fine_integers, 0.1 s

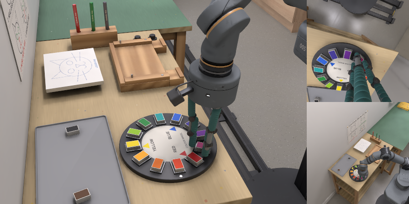R 451 103 769, 4 -2 -100, -85 52 -4, 30. Camera 690 660 1321, -18 -79 -59, -98 22 0
45107,10327,76943,-15269,27151,-566,2950

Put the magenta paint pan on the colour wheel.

45108,10328,77147,-15262,27153,-568,3932
